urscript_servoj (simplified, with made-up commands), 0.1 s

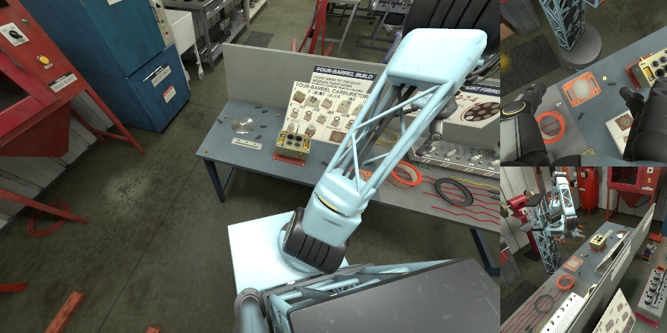R joints 38 26 -31 95 9 92 -101, 317 -463 1140, -24 42 -87, 87 50 1, 137, tips 0 -81 176, 30 123 159, 0 79 178, -30 125 157. Torso joints 476. Base. Camera 9 187 1614, 54 -12 -83, -22 -98 0
servoj([0.6621, 0.4491, -0.5400, 1.6514, 0.1525, 1.6085, -1.7698])
rq_move(26)
set_thumb([0.000, -0.081, 0.176])
set_index([0.030, 0.123, 0.159])
set_middle([0.000, 0.079, 0.178])
set_ring([-0.030, 0.125, 0.157])
set_torso([0.476])
set_base([0.000, 0.000, 0.0000])

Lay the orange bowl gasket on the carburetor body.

servoj([0.6467, 0.4493, -0.5864, 1.7397, 0.2412, 1.4634, -1.6835])
rq_move(25)
set_index([0.030, 0.125, 0.156])
set_ring([-0.030, 0.124, 0.157])
set_base([0.000, 0.000, 0.0001])
